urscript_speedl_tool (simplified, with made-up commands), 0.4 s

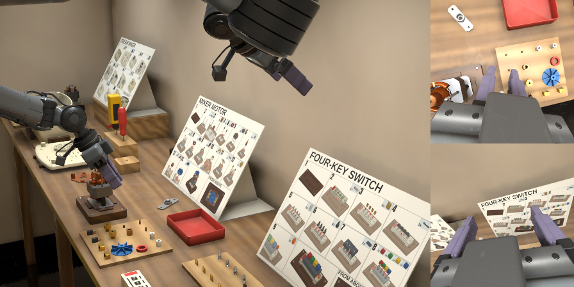R 153 243 1172, 66 65 37, 42 9 -90, 94. L -271 584 1474, 51 86 6, 10 0 -99, 25. Base. Camera 720, 0 31 95, 100 0 0

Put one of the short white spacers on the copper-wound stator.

right: speedl(in_tool([0.000, 0.000, 0.000, 0.00, 0.00, 0.00]), a=5)
right: rq_move(0)
left: speedl(in_tool([0.041, 0.099, 0.114, -0.14, -0.74, 0.37]), a=5)
left: rq_move(186)
set_base([0.000, 0.000, 0.000])
